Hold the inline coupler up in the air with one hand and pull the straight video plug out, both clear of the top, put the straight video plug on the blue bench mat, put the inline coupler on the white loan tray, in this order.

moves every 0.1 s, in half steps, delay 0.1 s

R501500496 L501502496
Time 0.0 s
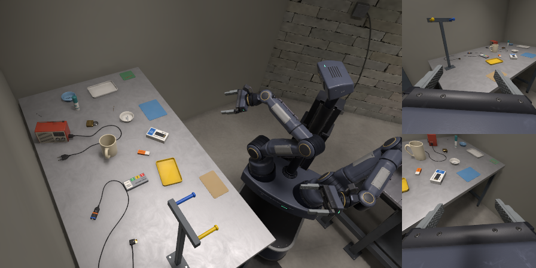C547 R558754533417550527516476596110e650737452 L630744391400507501502513599110e740724445

B500498498
B502492494
B503485488
B504477482
B506469476
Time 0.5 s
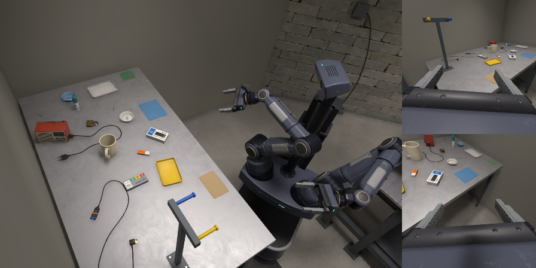C547 R554754539418550530520476595110e643736455 L621743395400507504505513599110e733724445

B507462471
B508457466
B508451461
B509446457
B510441454
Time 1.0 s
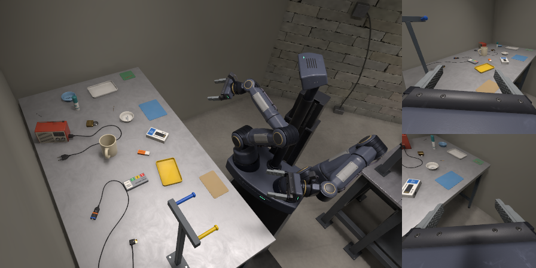C547 R538754567424550542534476591110e617737468 L582743415402507520521513597110e704724446

B511437450
B511434448
B511431445
B511431446
B511429444
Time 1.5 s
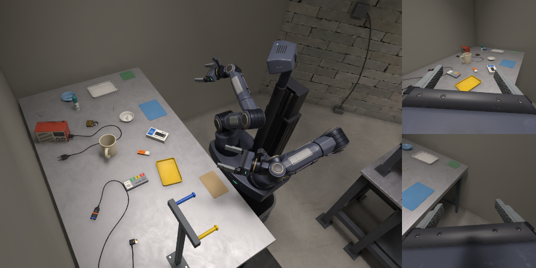C547 R524753606434549557552475582110e582737494 L536744448408507539540513591110e663724455

B511430445
B510432447
B510434449
B510438451
B510443455
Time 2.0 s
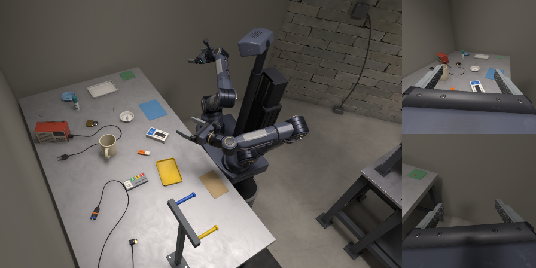C547 R518754649446550568567476570110e553735528 L499744491418507556557513581110e625724473

B509447458
B508452462
B507457466
B506464472
B505472478
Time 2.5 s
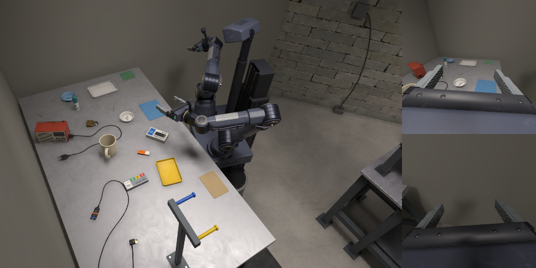C547 R519754674455550574575476562110e537735554 L481744520425507566566513574110e601724489

B504479483
B503487489
hold
hold
hold
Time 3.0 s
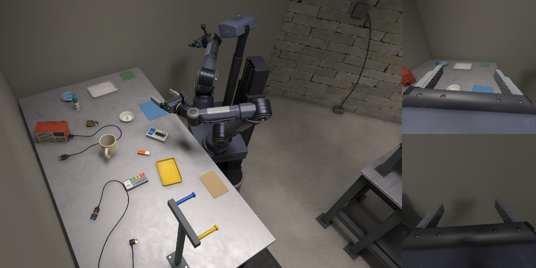C547 R520754681458550576577476559110e534735560 L477744528427507568569513572110e595724493

hold
hold
R490502492498492500460 L486502489500494498460
R477502481498484500460 L471504473503486497460
R465502470498476498460 L454506455503478495460
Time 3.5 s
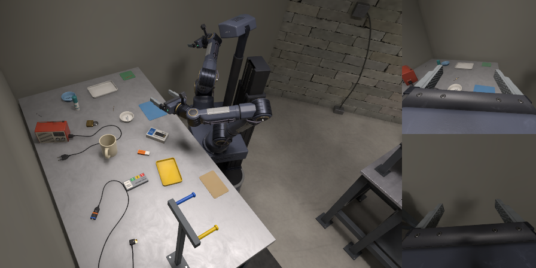C547 R516754678452550572572476565110e536736560 L472745524423507563564511576099e594724493

R457504462497470497500 L442508445504470493460
R450506457494466499460 L435510439506466491461
R448506454494464499462 L434510435506466491500
R449504452495462497500 L431510432504464491500
R451504453495462497500 L433512432504464491500
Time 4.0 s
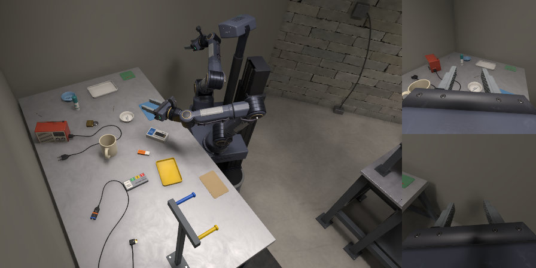C547 R504755667435554553549477584052e548737559 L456747508409512540540504591053e584721493

R451506453494462499500 L435512433506464491500
R451506451494462499500e527490518 L435510433506464493500
R453504453495464497500e505488515 L436510435504466493500
R451504453497464497500e494484517 L437512433504466491500
R455504454496464499500e494484517 L444510435506466491500
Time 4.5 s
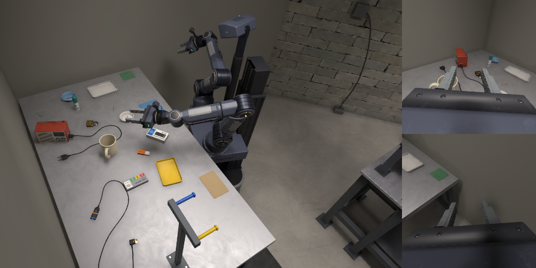C547 R490757653422558525516480597052e553734564 L438751490402519510510497599053e570719492

R457504454494466499500e499482522 L449512434506466493500
R462504459494470499500e509484526 L458514440504470493500e448496513
R465504464496470499500e499484522 L465514445504472493500e448492532
R468502467496472499500e486484519 L470510449503474495500
R464502460497470497500e483482521 L468514438504470493500
